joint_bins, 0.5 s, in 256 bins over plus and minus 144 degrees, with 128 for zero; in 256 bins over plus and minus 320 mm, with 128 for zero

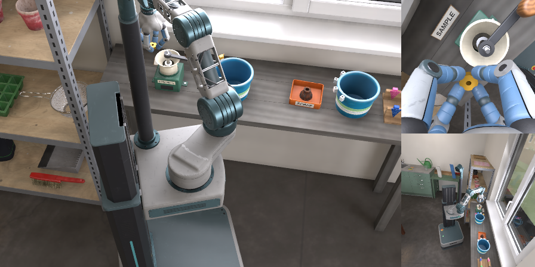R joints -43 -69 29 73 0 78 -132, 17 528 198, 0 1 -100, -44 -90 -1, 22, tips 0 -19 156, 20 0 157, 0 22 157, -20 0 157. Torso joints 518. Base. Camera -66 -921 1494, 11 61 -79, 98 -19 -1

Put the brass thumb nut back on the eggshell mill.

134 126 126 131 128 127 104 10 128 128 128 128 128 128 128 128 128 128 128 128 128 128 128 128
